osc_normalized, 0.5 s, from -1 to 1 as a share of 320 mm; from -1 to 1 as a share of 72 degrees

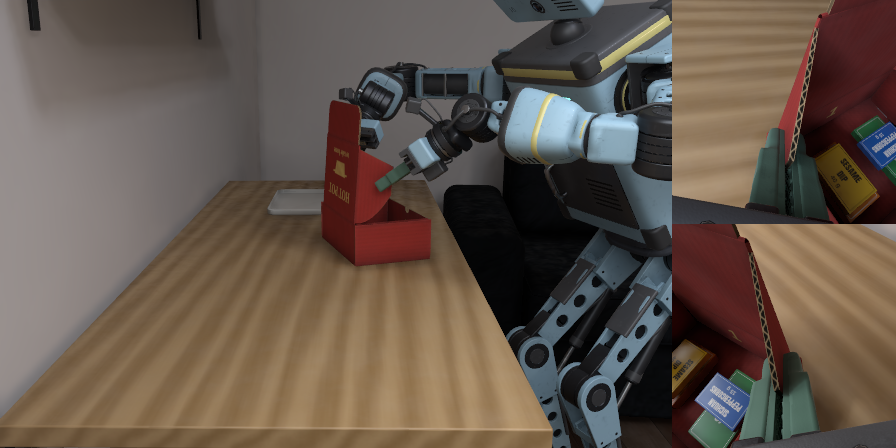R 598 -138 160, 62 50 -60, 66 -75 5, 2. L 598 135 162, 61 -52 -60, -67 -74 -5, 2. Base. Camera 1071 1325 404, -30 -92 -24, -95 31 -1

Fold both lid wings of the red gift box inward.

[-0.044, 0.065, -0.004, 0.036, -0.041, -0.359, 0.99, -0.044, -0.065, -0.012, -0.031, -0.039, 0.361, 0.99, 0.000, 0.000, 0.000]
